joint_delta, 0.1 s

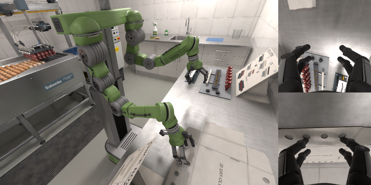R joints 6 6 21 90 150 105 51, 619 -235 29, 50 1 -87, -2 100 0, 84, tips 18 -50 147, 18 50 147, -18 50 147, -18 -50 147. L joints 1 -17 90 54 53 -138 52, 549 209 178, 31 1 -95, -95 -2 -31, 78, tips 18 47 147, 18 -47 147, -18 -47 147, -18 46 146. Torso joints 738. Base. Camera 634 -604 623, -47 67 -57, 84 53 -8

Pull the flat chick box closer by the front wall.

R500499491496510479509482t500505500i500495500m500495500r500505500 L500500500500500500500501t500500500i500500500m500499500r500501500 B500500500
